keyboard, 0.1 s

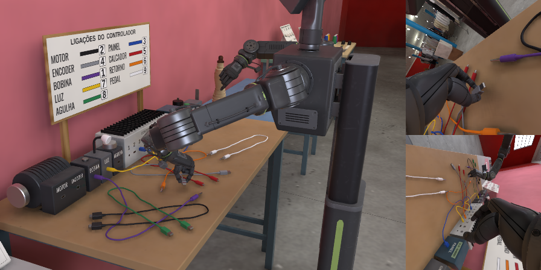R 97 410 1804, -55 82 17, -30 0 -95, 18, tips 12 18 105, 13 60 105, 6 37 62, -9 34 55, -18 33 49. L -50 622 1323, -5 96 26, -95 4 -30, 4, tips 10 -27 104, 14 -48 106, 6 -38 53, -9 -36 47, -18 -36 43. Base. Camera 652, 1 33 94, 100 -2 0

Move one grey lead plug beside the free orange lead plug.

L> a1 f3 s1 x3 thumb 0 3 2 index -1 -2 2
